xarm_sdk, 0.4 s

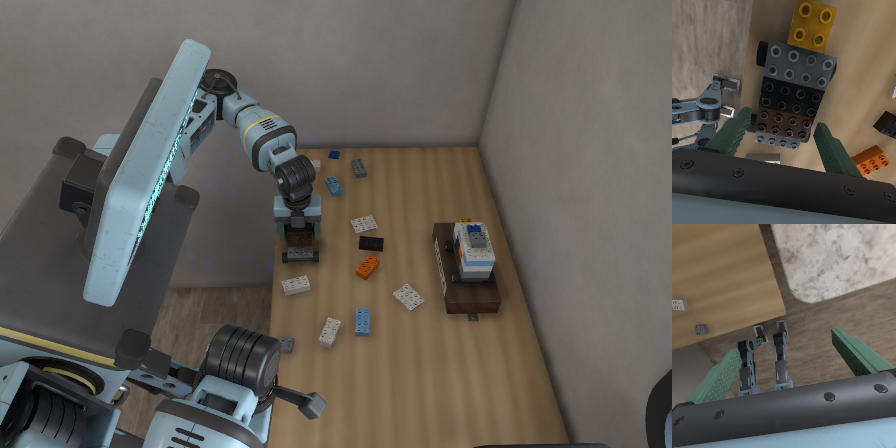R 377 -211 295, 0 0 -100, 0 -100 0, 110. L 359 364 64, 0 0 -100, 99 11 0, 76. Base. Camera 502 -498 1066, -4 67 -74, 100 6 0
right.set_servo_cartesian([377.3, -210.7, 294.8, -180.0, 0.0, 0.0])
right.set_gripper_position(850)
left.set_servo_cartesian([358.8, 363.7, 64.0, -179.8, 0.2, 96.3])
left.set_gripper_position(591)
base.move(0.0, 0.0, 0.0)

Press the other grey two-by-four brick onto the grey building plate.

right.set_servo_cartesian([377.1, -210.8, 294.6, -180.0, 0.0, 0.0])
left.set_servo_cartesian([376.0, 403.3, 111.1, -180.0, 0.1, 112.7])
